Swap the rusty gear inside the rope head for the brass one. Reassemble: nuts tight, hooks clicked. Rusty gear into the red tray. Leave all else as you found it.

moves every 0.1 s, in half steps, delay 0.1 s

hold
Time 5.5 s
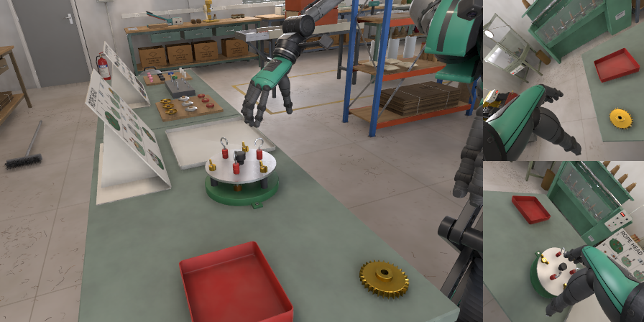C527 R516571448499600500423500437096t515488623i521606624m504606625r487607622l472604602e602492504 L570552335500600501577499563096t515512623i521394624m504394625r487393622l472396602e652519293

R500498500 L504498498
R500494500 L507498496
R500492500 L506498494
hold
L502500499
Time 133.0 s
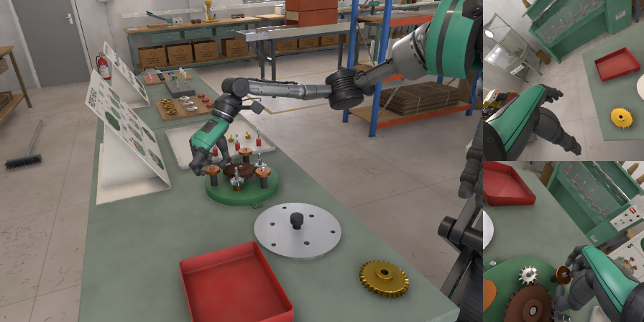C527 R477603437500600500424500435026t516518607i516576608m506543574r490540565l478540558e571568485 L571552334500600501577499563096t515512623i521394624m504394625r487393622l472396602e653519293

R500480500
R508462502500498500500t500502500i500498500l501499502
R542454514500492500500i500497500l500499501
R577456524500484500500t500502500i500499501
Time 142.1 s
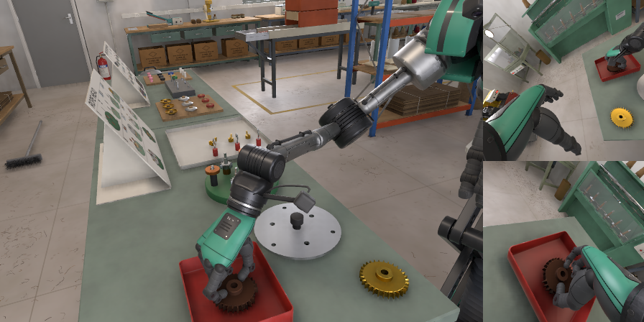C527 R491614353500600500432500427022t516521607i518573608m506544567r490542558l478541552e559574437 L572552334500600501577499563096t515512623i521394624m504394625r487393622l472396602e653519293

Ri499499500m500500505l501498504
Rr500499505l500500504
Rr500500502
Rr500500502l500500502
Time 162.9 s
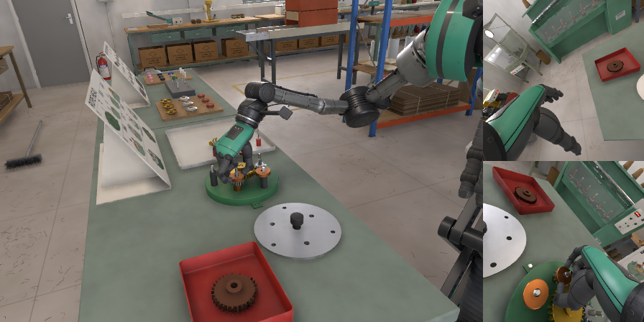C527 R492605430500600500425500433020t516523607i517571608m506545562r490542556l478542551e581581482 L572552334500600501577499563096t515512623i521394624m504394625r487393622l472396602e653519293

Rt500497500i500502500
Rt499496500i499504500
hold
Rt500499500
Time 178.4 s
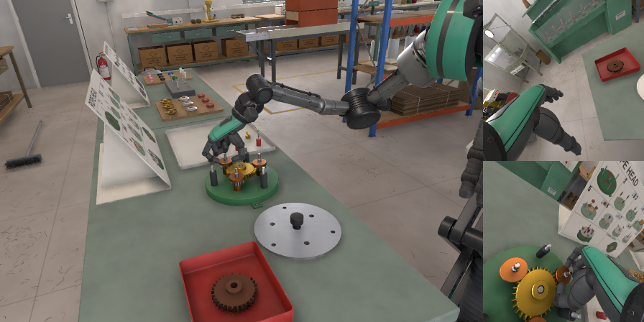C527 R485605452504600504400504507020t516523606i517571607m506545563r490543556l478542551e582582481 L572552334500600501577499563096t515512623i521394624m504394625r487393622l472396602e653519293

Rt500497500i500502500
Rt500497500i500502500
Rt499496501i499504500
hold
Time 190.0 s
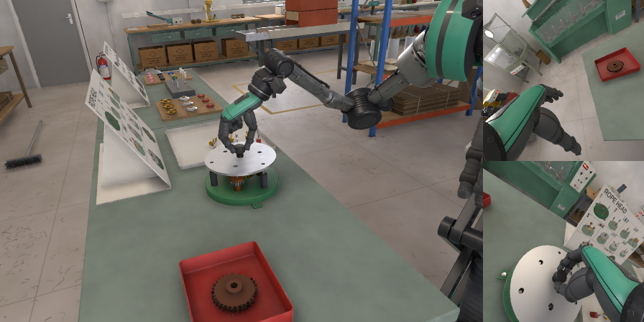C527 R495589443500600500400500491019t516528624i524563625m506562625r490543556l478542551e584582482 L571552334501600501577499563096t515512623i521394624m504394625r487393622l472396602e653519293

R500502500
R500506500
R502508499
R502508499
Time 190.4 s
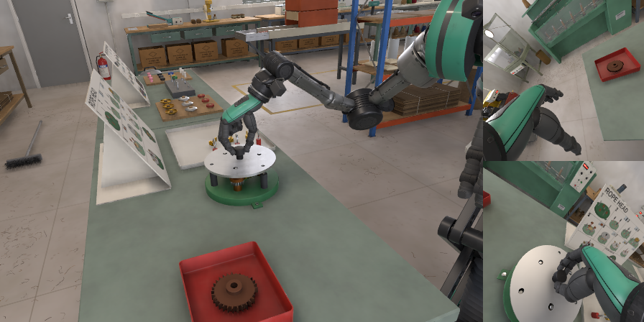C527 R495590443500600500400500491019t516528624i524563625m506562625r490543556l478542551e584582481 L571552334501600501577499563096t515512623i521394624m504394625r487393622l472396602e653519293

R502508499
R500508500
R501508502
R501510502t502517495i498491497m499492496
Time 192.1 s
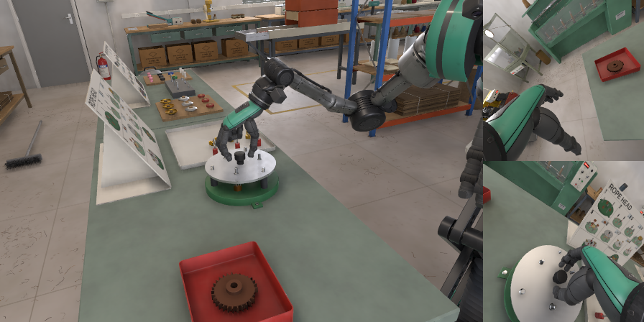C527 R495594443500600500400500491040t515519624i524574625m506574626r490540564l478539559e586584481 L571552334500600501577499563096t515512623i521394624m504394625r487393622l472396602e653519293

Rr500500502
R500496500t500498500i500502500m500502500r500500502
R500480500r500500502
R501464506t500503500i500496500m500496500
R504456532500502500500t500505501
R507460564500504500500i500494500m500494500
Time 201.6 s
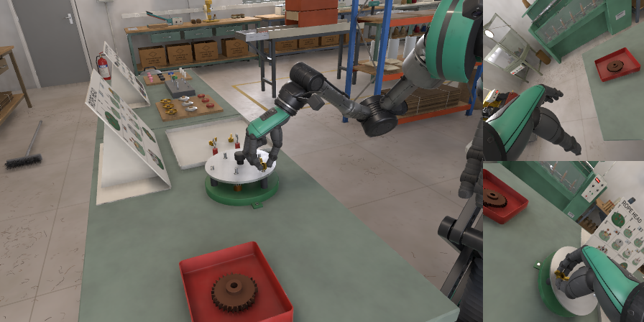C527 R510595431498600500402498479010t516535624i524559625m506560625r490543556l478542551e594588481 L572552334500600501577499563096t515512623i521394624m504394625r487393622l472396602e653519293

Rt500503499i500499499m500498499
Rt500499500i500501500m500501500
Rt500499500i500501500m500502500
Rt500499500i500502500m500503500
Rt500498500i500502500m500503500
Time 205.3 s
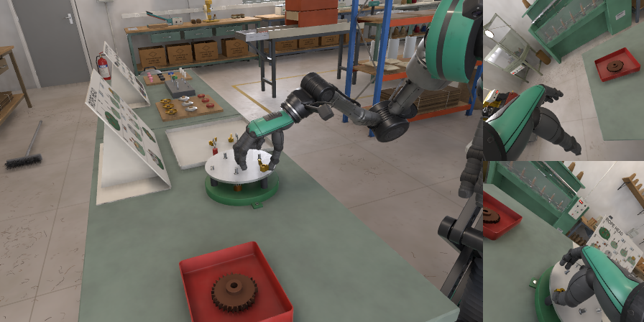C527 R503593424475597495406474479055t513509625i524579625m506579625r490540566l478539560e599591477 L572552334500600501577499563096t515512623i521394624m504394625r487393622l472396602e653519293

R457498512t504505500e472490504
R465500528t502506499
R482500542t500507499
R500500546t498506499
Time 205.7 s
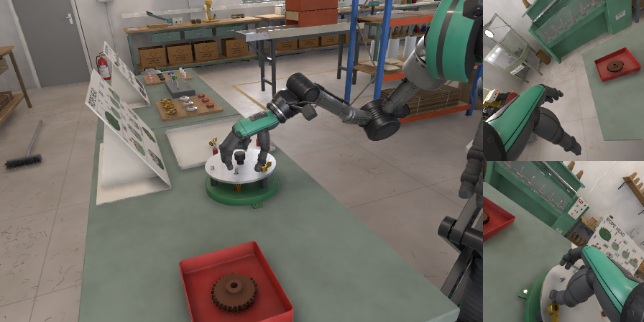C527 R496593428475597495406474479051t520513624i524579625m506579625r490540566l478539560e595589478 L571552334500600501577499563096t515512623i521394624m504394625r487393622l472396602e653519293

R518500542t496504500
R533502532t494502500
R544502515
R547502495t495496501
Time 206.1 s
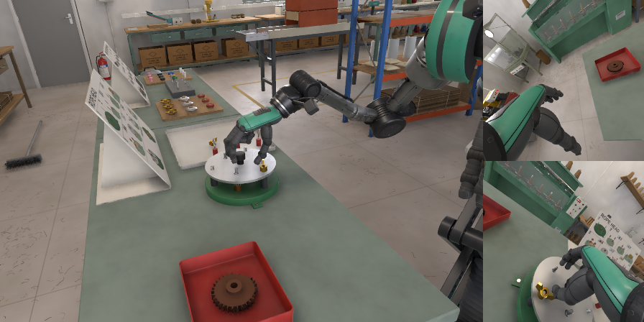C527 R501593434474597495406474480043t515521623i524579625m506579625r490540566l478539560e602590481 L571552334501600501577499563096t515512623i521394624m504394625r487393622l472396602e653519293

R539502476t497494501
R526502463t499493501
R506502456t501494500
R488500457t503495500
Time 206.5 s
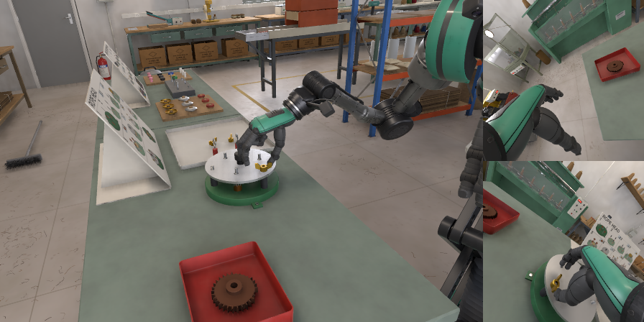C527 R507593429474597495406474479048t510515624i524579625m506579625r490540566l478539560e605591480 L572552334500600501577499563096t515512623i521394624m504394625r487393622l472396602e653519293

R470498466t505497500
R458498482t506500501
R455498501t506503501
R460500519t504506500
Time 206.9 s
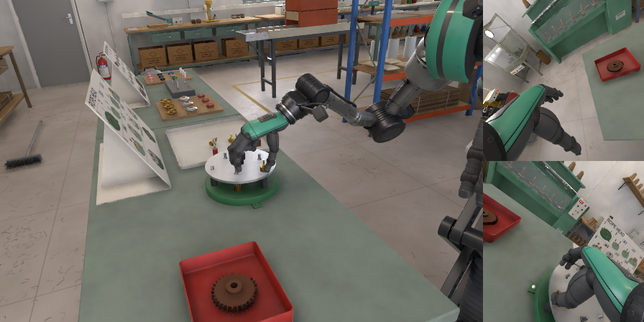C527 R501593424475597495406474479056t515508624i524579625m506579625r490540566l478539560e598591477 L572552334500600501577499563096t515512623i521394624m504394625r487393622l472396602e653519293

R472500536t501507500
R488500545t499508500
R509500545t497506500
R526500540t495505499
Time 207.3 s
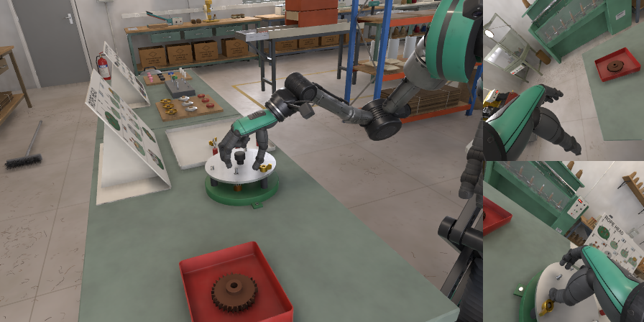C527 R497593431475597494406474480047t521517625i524579625m506579625r490540566l478539560e597590479 L571552334500600501577499563096t515512623i521394624m504394625r487393622l472396602e653519293

R540502524t494500499
R547502507t494497500
R542502484t496494500
R533502468t498492501
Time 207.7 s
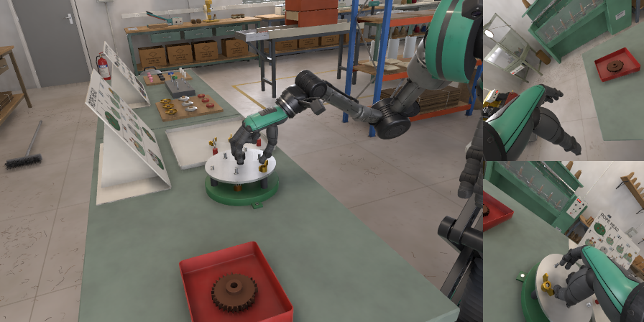C527 R505593433474597495406474480044t513520624i524579625m506579625r490540566l478539560e605591481 L571552334500600501577499563096t515512623i521394624m504394625r487393622l472396602e653519293

R516502457t500492501
R498500454t502493501
R479500461t504496500
R465500473t505499500e457496492
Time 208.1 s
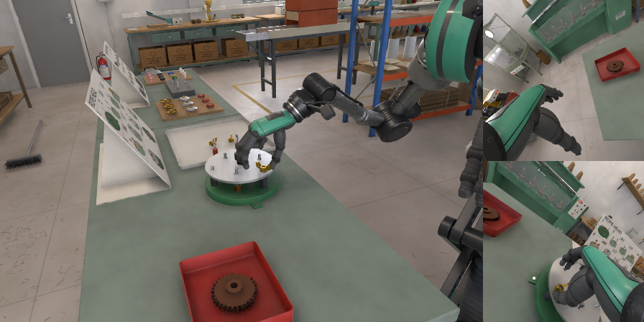C527 R506594426475597495406474479053t510511624i524579625m506579625r490540566l478539560e604592478 L572552334500600501577499563096t515512623i521394624m504394625r487393622l472396602e653519293

R457500492t505502500
R455498509t505505500
R465498528t503507500
R479498541t501508500
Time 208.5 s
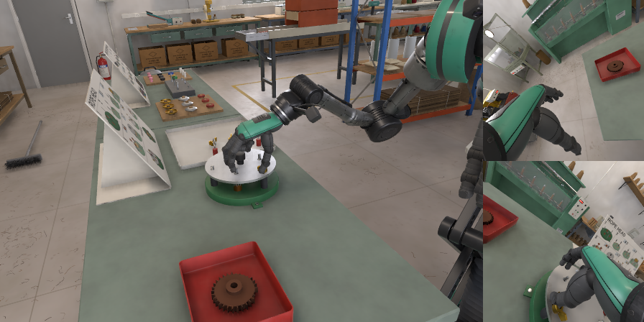C527 R498594425475597495406474479055t518509624i524579625m506579625r490540566l478539560e596591477 L572552334500600501577499563096t515512623i521394624m504394625r487393622l472396602e653519293

R500500546t498507500
R517500543t496505500
R533502532t494502500
R544504517t494499500
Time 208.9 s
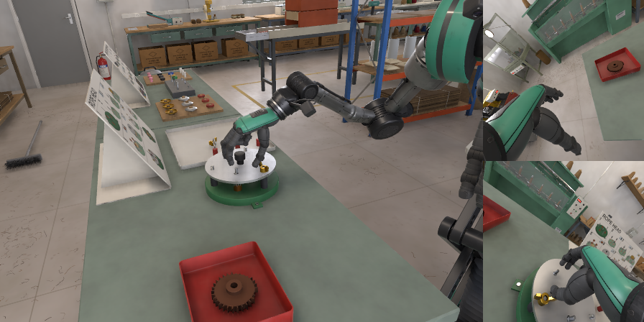C527 R499593434474597494406474480044t518520624i524579625m506579625r490540566l478539560e600590480 L571552334500600501577499563096t515512623i521394624m504394625r487393622l472396602e653519293

R546504496t495496500
R540502478t497494500
R527500462t499493500
R510502456t501493500
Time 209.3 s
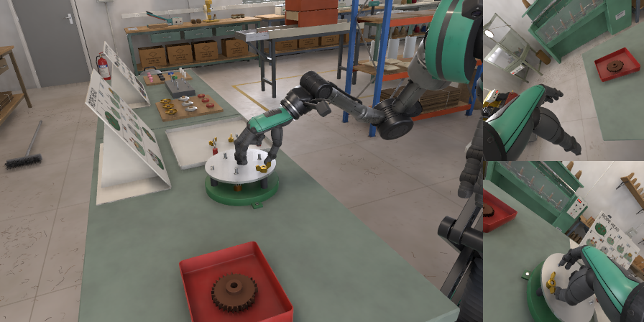C527 R506594432474597495406474480046t511518624i524579625m506579625r490540566l478539560e605591481 L571552334500600501577499563096t515512623i521394624m504394625r487393622l472396602e653519293

R491500457t503494500
R477500467t505497501
R470500482
R468500492t505503501
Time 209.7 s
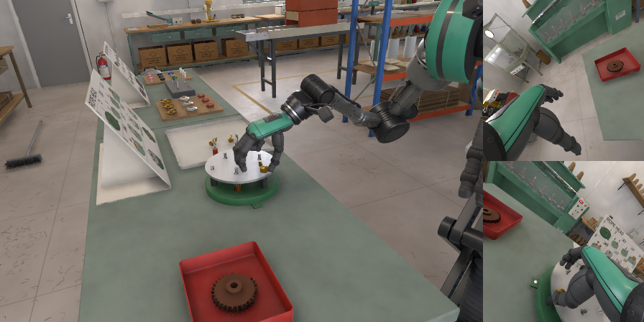C527 R504594424475597495406474479055t512509624i524579625m506579625r490540566l478539560e601592478 L572552334500600501577499563096t515512623i521394624m504394625r487393622l472396602e653519293

R471500505t504505500
R474500512t503507500
R480500518t501509500
R484500516t499510500
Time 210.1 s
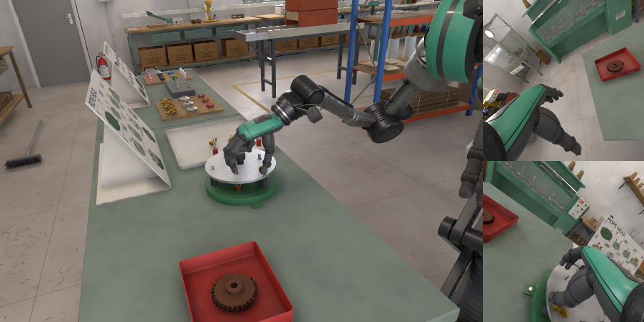C527 R499594425475597495406475479057t520507625i524579625m506579625r490540566l478539560e596591477 L572552334500600501577499563096t515512623i521394624m504394625r487393622l472396602e653519293

R487500514t497512499
R489500513t494513499
R491500512t492514499
Rt491515499
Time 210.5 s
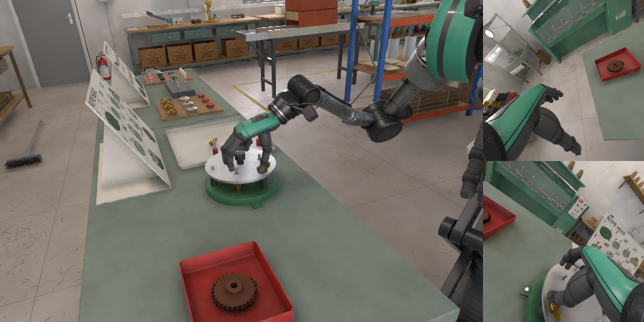C527 R498594426475597494405475480056t522508624i524579625m506579625r490540566l478539560e596591477 L572552334500600501577499563096t515512623i521394624m504394625r487393622l472396602e653519293

Rt489517499
Rt488518498
Rt487519498
R502498499t487519497
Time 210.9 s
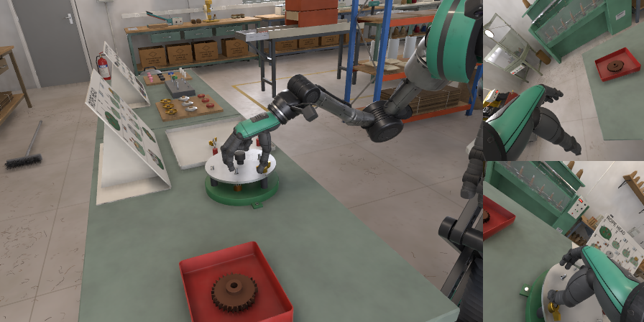C527 R498594427475597494405475480055t521509625i524579625m506579625r490540566l478539560e596591477 L572552334500600501577499563096t515512623i521394624m504394625r487393622l472396602e653519293

R513494486t486520497
R516482482t487518497
R510466493t491513497
R496456518501506497500t501502501i500494501m500495501
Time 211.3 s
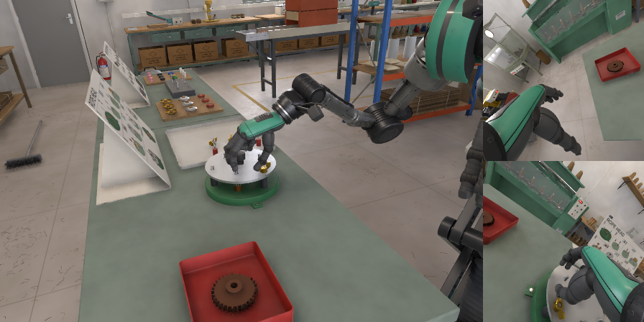C527 R500592424475597495406474480037t510527623i524579625m506579625r490540566l478539560e597591476 L571552334500600501577499563096t515512623i521394624m504394625r487393622l472396602e653519293

R484456550500520491500t506498502i500489500m500490500
R472468579498528488500t507498502i500499500m500499500r500500499l500500499
R465486599499526489500t503498501i500499500m500499500r499500500l501500500
R461502608500522491500t501497500i500499500m500499500
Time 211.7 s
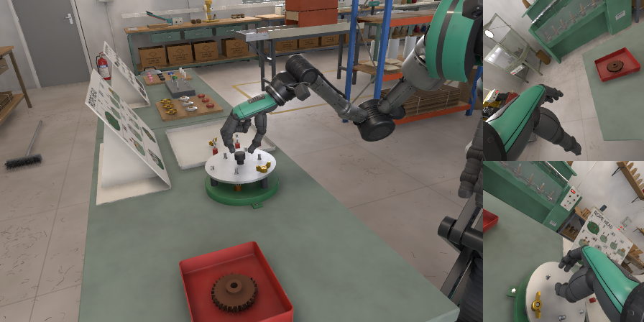C527 R496585435480598497402480493032t514527624i524573625m506574625r490540566l478539559e591589476 L571552334500600501577499563096t515512623i521394624m504394625r487393622l472396602e652519293

R462510611500520491500t501503499i500495499m500495499r500501500l500500499e495484521
R462512611501518493500t501500500i500498500m500498500l500500499
R462514611502518495500l501500500
R462518610501518493500t500504500i500498500m500498500r500500499l500500499
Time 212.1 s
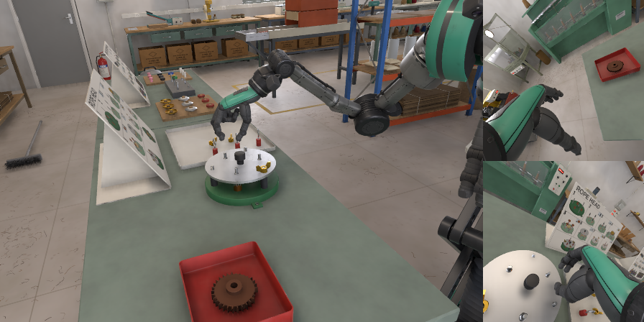C527 R489587458485599499401486507029t515526624i524570625m506571625r490541566l479539559e589586480 L572552334500600501577499563096t515512623i521394624m504394625r487393622l472396602e653519293

R461520608501516493500t500499500i500498500r500499500l500500501
R462522607500516496500t500503500i500498500l500500501
R463524609500518496500t500497500r500500501
R463526609501520493500
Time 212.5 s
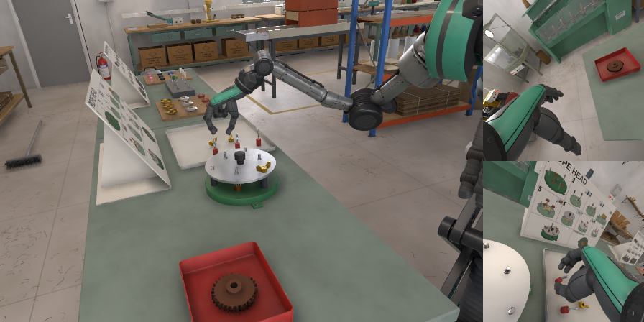C527 R481591480490600499402491518026t515528624i524568625m506569625r490540566l479539560e586583482 L571552334500600501577499563096t515512623i521394624m504394625r487393622l472396602e653519293

R461526608501522493500
R464530597500524491500
R468530583501528490500
R478528560502524492500
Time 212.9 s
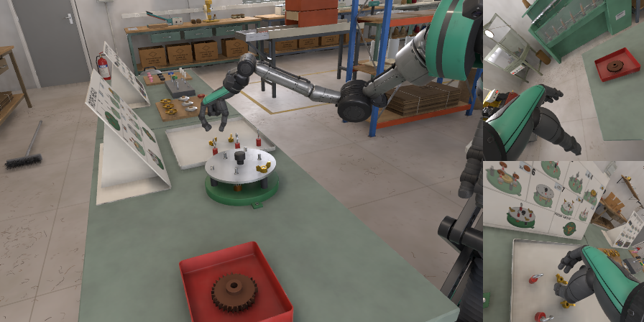C527 R474598501497600499406498533028t515525624i524568625m506569625r490540566l479539560e579577484 L571552334500600501577499563096t515512623i521394624m504394625r487393622l472396602e653519293

R489524533503514496500
R495520516
R498516508
R497510504
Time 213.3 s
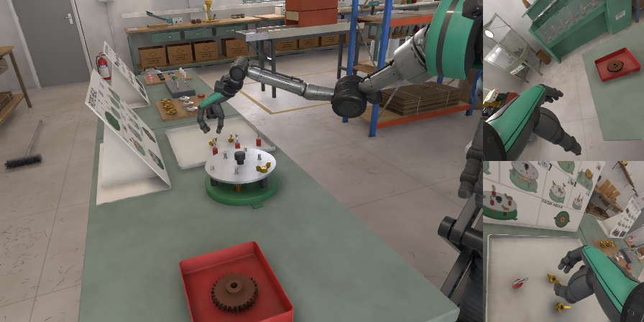C527 R472602508500600500409500541028t515525624i524568625m506569625r490540566l479539560e575573484 L571552334500600501577499563096t515512623i521394624m504394625r487393622l472396602e653519293

hold
hold
hold
R502500499500502500500
R500508500500510500500
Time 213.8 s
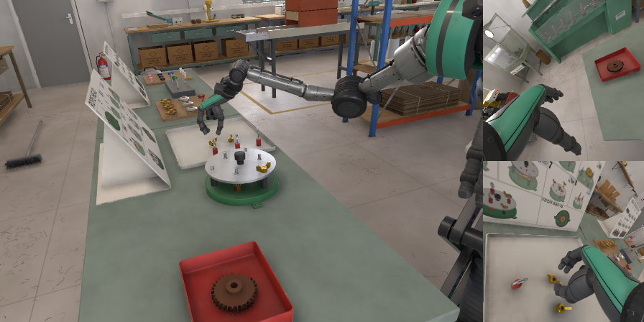C527 R471603508500600500409500541028t515525624i524568625m506569625r490540566l479539560e575573484 L571552334500600501577499563096t515512623i521394624m504394625r487393622l472396602e653519293

R498520501500516500500
R498530501500514500500
R499532498
R499528498
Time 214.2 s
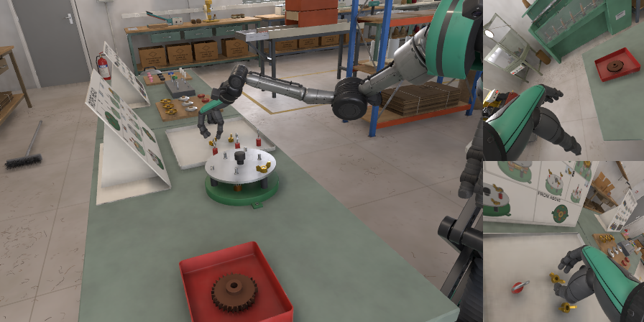C527 R471608508500600500413500549028t515525624i524568625m506569625r490540566l479539560e575574483 L571552334500600501577499563096t515512623i521394624m504394625r487393622l472396602e653519293

R500522500
R501516502
R501512502
R500508500
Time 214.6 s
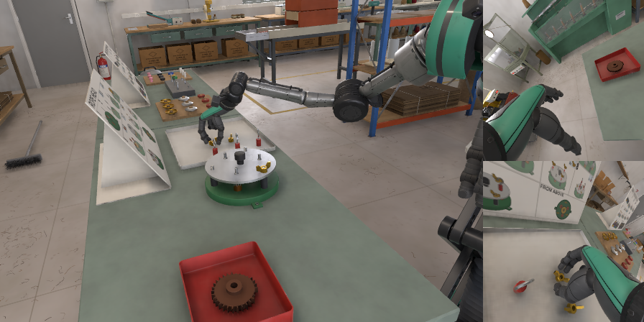C527 R471612508500600500413500549028t515525624i524568625m506569625r490540566l479539560e576576482 L571552334500600501577499563096t515512623i521394624m504394625r487393622l472396602e653519293

hold
R500502500
Rt500501500i500498500m500498500
Rt500507500i500492500m500493500
Rt500510500i500489500m500489500
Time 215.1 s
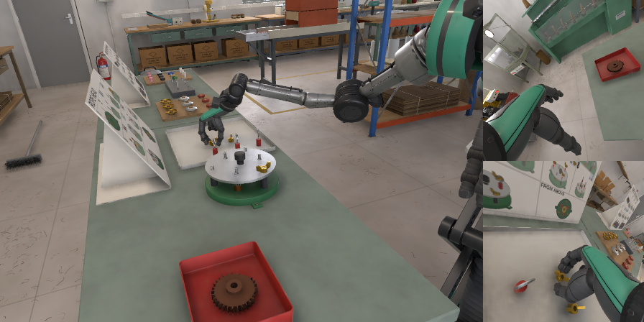C527 R471613508500600500413500549027t515525624i524567625m506567625r490540566l479539560e576576482 L572552334500600501577499563096t515512623i521394624m504394625r487393622l472396602e653519293

Rt500511500i500495500m500494500
Rt500503500i500496500m500496500
Rm500499499
Rt501505498i499496499m500496498r500500498l500500498
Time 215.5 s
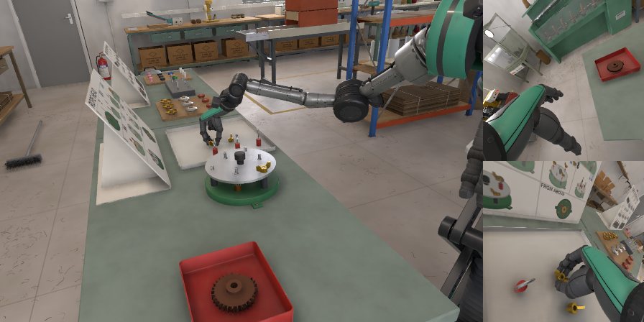C527 R471613508500600500413500549012t515532624i524558626m506560625r490540566l479539560e575576482 L572552334500600501577499563096t515512623i521394624m504394625r487393622l472396602e653519293

Rt501511496i499494497m500494497r500500497l501500497
Rt501513496r500500497
Rt501513496i499495498m500493497r500500497l501501497
Rr500500497
Rr500500497l500500498
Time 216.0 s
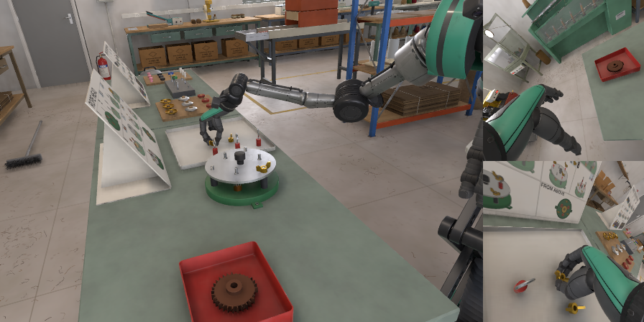C527 R471613508500600500413500549010t515533624i524557624m506560625r490540563l479539557e576576482 L572552334500600501577499563096t515512623i521394624m504394625r487393622l472396602e653519293

Ri499495499r500500497l500500498
R500500500
R500490500r500501497l500501498
R502476499500498500500t500510497i499496499m500494498l500501498
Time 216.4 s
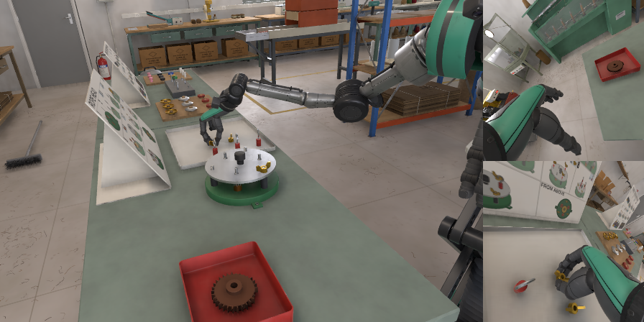C527 R471613508500600500413500549010t515533624i524557625m506560625r490540559l479540554e576576482 L572552334500600501577499563096t515512623i521394624m504394625r487393622l472396602e653519293

R502456495500494500500t500507498i499497499m500495498l500501498
R502442483500488500500r499501499
R505432459500482500500l500501499e502490512
R507432433500478500500t500508498r500501499
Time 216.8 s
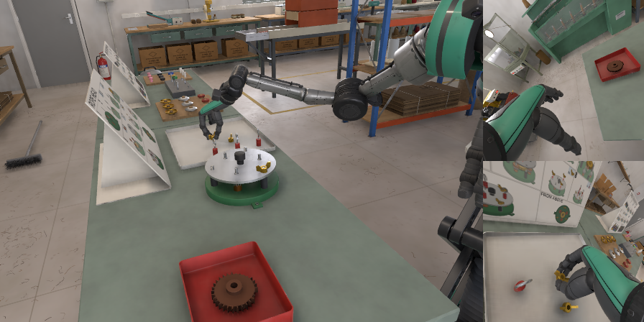C527 R471606507500600500411500546010t515533624i524557625m507560625r490541557l478541552e575575483 L571552334500600501577499563096t515512623i521394624m504394625r487393622l472396602e653519293

R508442414500478500500t500509498m499494498r500501499
R508456402499480498500t501511497i499496499m499493498r500502499
R509468395499480498500t501513496i499495498m499493497
R510476392497482499500t501512496
